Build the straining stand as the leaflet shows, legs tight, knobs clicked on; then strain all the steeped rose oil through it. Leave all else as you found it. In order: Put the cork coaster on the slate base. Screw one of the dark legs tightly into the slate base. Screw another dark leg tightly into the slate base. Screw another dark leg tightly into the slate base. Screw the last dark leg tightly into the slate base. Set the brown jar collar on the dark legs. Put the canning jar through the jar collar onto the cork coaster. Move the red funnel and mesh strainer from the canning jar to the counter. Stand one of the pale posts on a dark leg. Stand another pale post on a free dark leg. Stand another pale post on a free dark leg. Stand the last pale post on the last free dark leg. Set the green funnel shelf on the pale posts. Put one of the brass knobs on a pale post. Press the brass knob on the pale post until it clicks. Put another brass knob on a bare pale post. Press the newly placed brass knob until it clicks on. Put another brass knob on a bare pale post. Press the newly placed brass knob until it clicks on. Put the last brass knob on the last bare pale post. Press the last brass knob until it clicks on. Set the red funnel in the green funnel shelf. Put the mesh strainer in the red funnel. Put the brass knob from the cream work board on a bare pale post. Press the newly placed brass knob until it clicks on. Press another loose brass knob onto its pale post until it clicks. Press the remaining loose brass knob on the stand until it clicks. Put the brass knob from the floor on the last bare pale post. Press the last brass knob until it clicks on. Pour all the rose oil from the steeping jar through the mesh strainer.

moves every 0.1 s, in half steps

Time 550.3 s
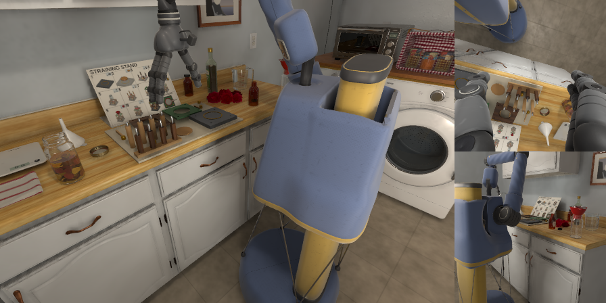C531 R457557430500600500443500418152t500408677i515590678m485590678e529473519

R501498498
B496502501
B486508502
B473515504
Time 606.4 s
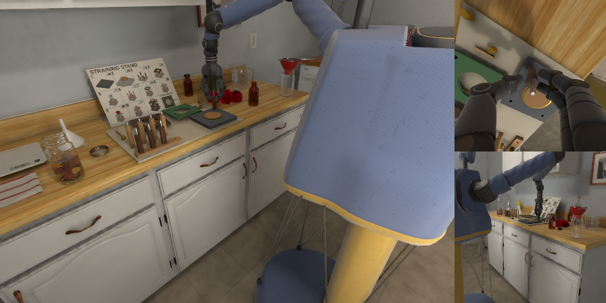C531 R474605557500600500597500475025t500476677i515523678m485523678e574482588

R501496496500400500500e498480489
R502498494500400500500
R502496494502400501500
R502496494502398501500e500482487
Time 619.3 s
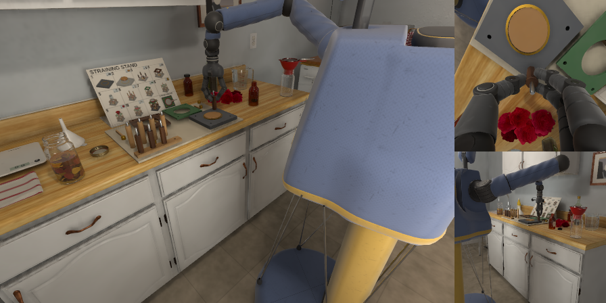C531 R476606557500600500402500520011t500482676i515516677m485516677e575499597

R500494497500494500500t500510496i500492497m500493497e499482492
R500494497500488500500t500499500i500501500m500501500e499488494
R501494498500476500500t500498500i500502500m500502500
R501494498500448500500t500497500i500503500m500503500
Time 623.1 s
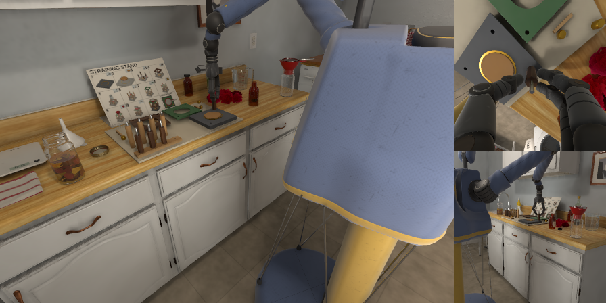C531 R475605556500600500509500600024t500476676i515523678m485523678e572469578

R501496498500502500500e504520515
R501496498500504500500i500496500m500495500e504524521
R501498496500504500500t500499500i500495500m500495500e502526521
R501498496500504500500t500499500m500495500e500526520
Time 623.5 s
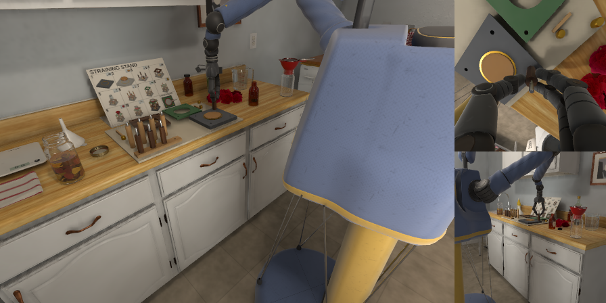C531 R475605556500600500511500599017t500479677i515519678m485518678e573472582

R500498497500506500500i500501500m500498500e501526518
R500498497500514500500t500512496i500493497m500492497
R501498496500528500500t500523491i500485494m500485493
R500496497500556500500t500522491i500484494m500484493
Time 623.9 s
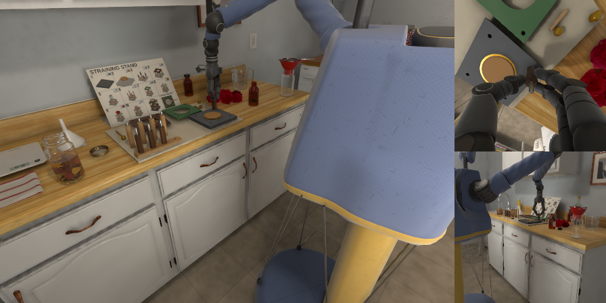C531 R475605556500600500522500598013t500481676i515517677m485515678e574476584

R500496497500584500500t500521491i500484494m500484493
R498496499500598500500t500522490i500483493m500482492e499524514
R500496500500600500500t500524488i500481492m500480491
R500496500501600498500t500527486i500479491m500478490
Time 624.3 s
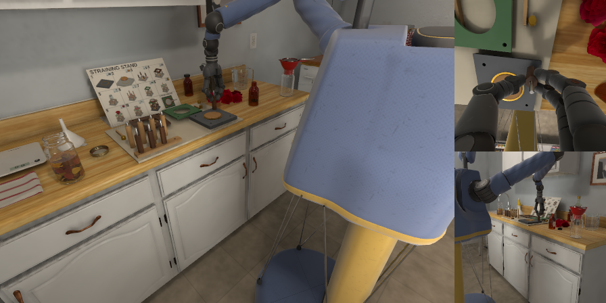C531 R475605556500600500577500564012t500481676i515516677m485515678e574480587

R500496500501600498500t500529485i500478490e499522514
R500496500500602500500
R502494501502600501500m500478490e502522514
R502494501500600500500
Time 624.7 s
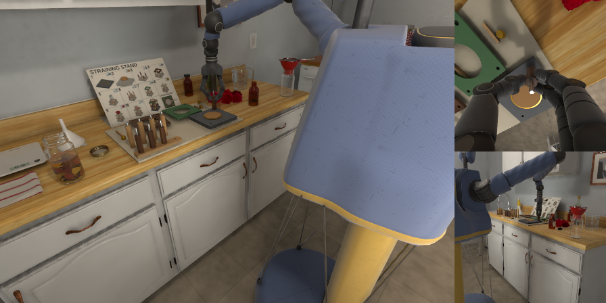C531 R474605557500600500600500506011t500482676i515516677m485514678e574485590

R502496501500600500500e502520511
R502494501500602500500
R504494501501600498500
R504496501500600500500e502520511
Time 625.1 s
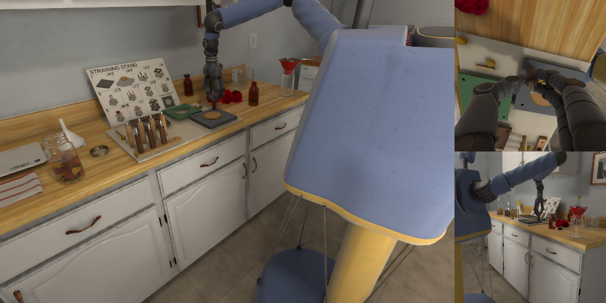C531 R475605557500600500573500432011t500482676i515516677m485514678e575489592

R504494501500600500500
R504494498500602500500
R504494498500602500500e500520510
R504494498501600498500
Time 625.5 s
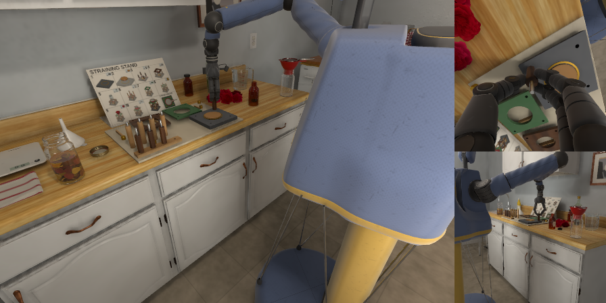C531 R475605558500600500509500400011t500482676i515516677m485515678e575493594

R505494496501600498500e500516507
R505494496500600500500
R504494495502600501500e502516507
R504494495500600500500
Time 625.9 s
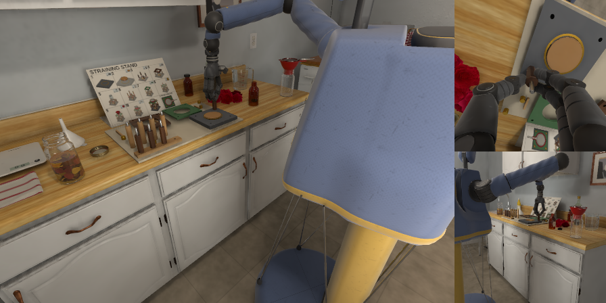C531 R476605558500600500441500419011t500482676i515516677m485515678e576496596

R504494495500598500500e498510503
R502494494500588500500e497480490
R502494494501576498500e498462483
R501494496500562500500
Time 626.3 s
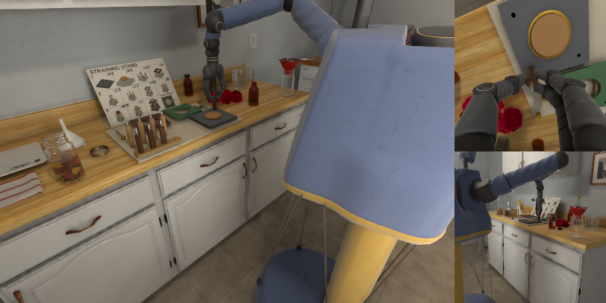C531 R476605557500600500405500470011t500482676i515516677m485515678e575493594

R501494496500550500500
R501494496500540500500e497504500
R501494496500530500500e496488492
R501494496500518500500
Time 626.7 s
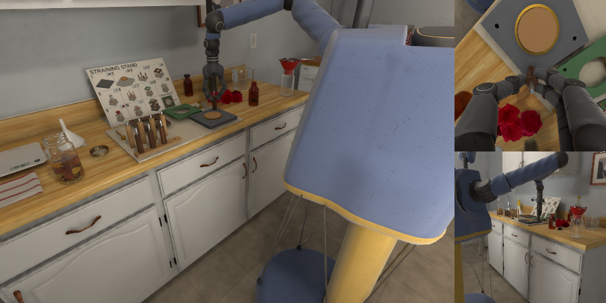C531 R476605557500600500400500500011t500482676i515516677m485514678e575492594

hold
hold
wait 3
Rt500515494i500489496m500488496
Rt500501500i500499500m500499500
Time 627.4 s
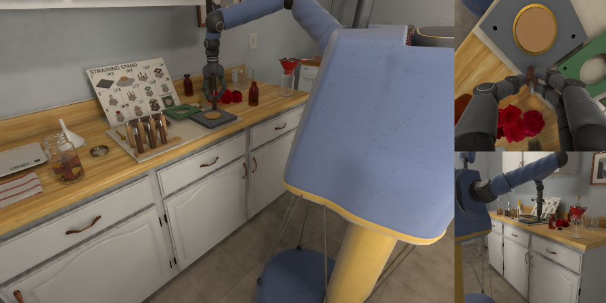C531 R476605557500600500400500503011t500482676i515516677m485515678e576491594

Rt500499500i500501500m500501500
Rt500497500i500503500m500503500
Rt500497499i500503499m500503499
R500496497t500492499i500508499m500510499
